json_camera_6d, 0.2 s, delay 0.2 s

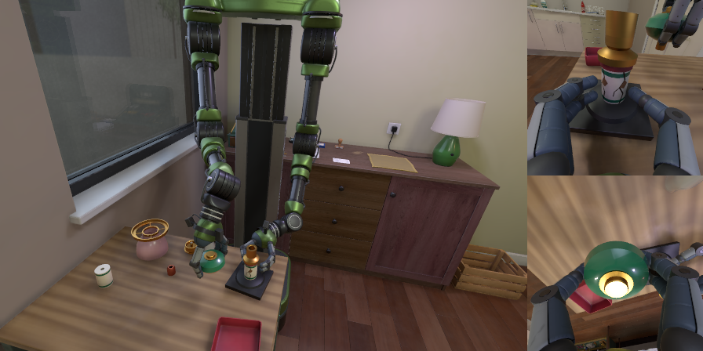R -154 254 745, -4 91 41, 49 -34 80, 64, tips 0 -43 145, 12 38 147, -12 39 147. L -34 288 846, -33 52 -79, -95 -18 27, 42, tips 0 27 143, 12 -32 146, -12 -32 145. Base. Camera 1420, 6 -91 -41
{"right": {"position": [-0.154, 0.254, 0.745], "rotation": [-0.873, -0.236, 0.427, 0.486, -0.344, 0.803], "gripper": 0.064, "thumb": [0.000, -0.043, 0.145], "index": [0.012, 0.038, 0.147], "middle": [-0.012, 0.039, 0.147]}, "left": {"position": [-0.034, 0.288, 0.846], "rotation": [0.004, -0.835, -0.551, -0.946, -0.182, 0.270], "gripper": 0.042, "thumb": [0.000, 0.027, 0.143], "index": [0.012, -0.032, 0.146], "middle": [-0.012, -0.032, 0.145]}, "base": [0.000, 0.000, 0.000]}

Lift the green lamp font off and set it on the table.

{"right": {"position": [-0.187, 0.324, 0.763], "rotation": [-0.856, -0.241, 0.456, 0.515, -0.326, 0.793], "gripper": 0.049, "thumb": [0.000, -0.031, 0.144], "index": [0.012, 0.026, 0.145], "middle": [-0.012, 0.027, 0.146]}, "left": {"position": [-0.041, 0.295, 0.829], "rotation": [0.002, -0.835, -0.551, -0.945, -0.181, 0.271], "gripper": 0.065, "thumb": [0.000, 0.041, 0.145], "index": [0.012, -0.040, 0.147], "middle": [-0.012, -0.040, 0.147]}, "base": [0.000, 0.000, 0.000]}
